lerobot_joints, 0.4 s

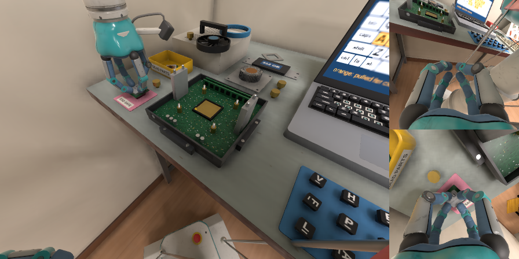R joints 97 16 -106 73 107 -60 -49, 469 -6 879, 0 0 -100, -48 88 0, 17, tips 0 -15 122, 16 0 122, 0 16 122, -17 0 122. L joints -16 55 -45 134 -84 23 -102, 170 99 872, 19 -95 -26, -33 -31 89, 13, tips 0 14 123, 13 0 124, 0 -13 124, -13 0 123. Torso joints 476. Base. Head -21 50. Camera 148 -28 1065, 60 -23 -77, -36 -93 0
{"right_j1.pos": 96.8, "right_j2.pos": 16.0, "right_j3.pos": -106.1, "right_j4.pos": 72.5, "right_j5.pos": 107.1, "right_j6.pos": -60.3, "right_j7.pos": -49.3, "right_grip.pos": 14, "right_thumb_x.pos": 0.0, "right_thumb_y.pos": -14.6, "right_thumb_z.pos": 121.5, "right_index_x.pos": 16.3, "right_index_y.pos": 0.0, "right_index_z.pos": 122.1, "right_middle_x.pos": 0.0, "right_middle_y.pos": 16.3, "right_middle_z.pos": 121.9, "right_ring_x.pos": -16.8, "right_ring_y.pos": 0.0, "right_ring_z.pos": 121.9, "left_j1.pos": -16.2, "left_j2.pos": 55.2, "left_j3.pos": -44.5, "left_j4.pos": 134.0, "left_j5.pos": -83.8, "left_j6.pos": 23.3, "left_j7.pos": -101.9, "left_grip.pos": 11, "left_thumb_x.pos": 0.0, "left_thumb_y.pos": 13.5, "left_thumb_z.pos": 123.2, "left_index_x.pos": 13.5, "left_index_y.pos": 0.0, "left_index_z.pos": 123.5, "left_middle_x.pos": 0.0, "left_middle_y.pos": -13.3, "left_middle_z.pos": 123.7, "left_ring_x.pos": -13.4, "left_ring_y.pos": 0.0, "left_ring_z.pos": 123.2, "t1.pos": 476.4, "forward.pos": 0.0, "left.pos": 0.0, "turn_left.pos": 0.0, "pan.pos": -21.3, "tilt.pos": 50.0}

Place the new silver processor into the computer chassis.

{"right_j1.pos": 100.5, "right_j2.pos": 18.1, "right_j3.pos": -105.1, "right_j4.pos": 75.2, "right_j5.pos": 109.5, "right_j6.pos": -62.1, "right_j7.pos": -49.0, "right_grip.pos": 2, "right_thumb_x.pos": 0.0, "right_thumb_y.pos": -6.0, "right_thumb_z.pos": 117.0, "right_index_x.pos": -0.2, "right_index_y.pos": 0.0, "right_index_z.pos": 113.5, "right_middle_x.pos": 0.0, "right_middle_y.pos": -0.2, "right_middle_z.pos": 112.9, "right_ring_x.pos": -0.8, "right_ring_y.pos": 0.0, "right_ring_z.pos": 112.8, "left_j1.pos": -16.2, "left_j2.pos": 55.2, "left_j3.pos": -44.5, "left_j4.pos": 134.0, "left_j5.pos": -83.9, "left_j6.pos": 23.3, "left_j7.pos": -101.9, "left_grip.pos": 10, "left_thumb_x.pos": 0.0, "left_thumb_y.pos": 13.6, "left_thumb_z.pos": 123.2, "left_index_x.pos": 13.6, "left_index_y.pos": 0.0, "left_index_z.pos": 123.5, "left_middle_x.pos": 0.0, "left_middle_y.pos": -13.4, "left_middle_z.pos": 123.7, "left_ring_x.pos": -13.5, "left_ring_y.pos": 0.0, "left_ring_z.pos": 123.2, "t1.pos": 476.3, "forward.pos": 0.0, "left.pos": 0.0, "turn_left.pos": 0.0, "pan.pos": -21.3, "tilt.pos": 50.0}
